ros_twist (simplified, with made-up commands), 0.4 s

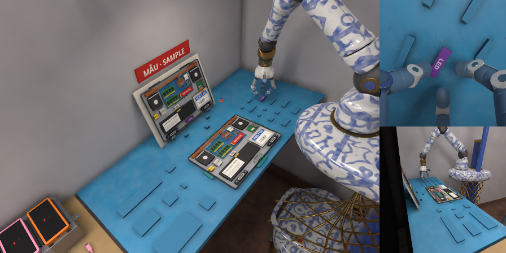R 482 -139 48, 0 0 -100, 100 -1 0, 31, tips 0 -23 146, 21 12 146, -21 12 147. Base. Camera 4 794 775, 56 -49 -67, -74 -67 -12

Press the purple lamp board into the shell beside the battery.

twist: {linear: {x: 0.000, y: 0.000, z: -0.041}, angular: {x: 0.00, y: 0.00, z: 0.00}}
gripper: {position: 0.031}
thumb: {thumb_x: 0.000, thumb_y: 0.000, thumb_z: 0.000}
index: {index_x: 0.000, index_y: 0.000, index_z: 0.000}
middle: {middle_x: 0.000, middle_y: 0.000, middle_z: 0.000}
cmd_vel: {linear: {x: 0.000, y: 0.000}, angular: {z: 0.000}}
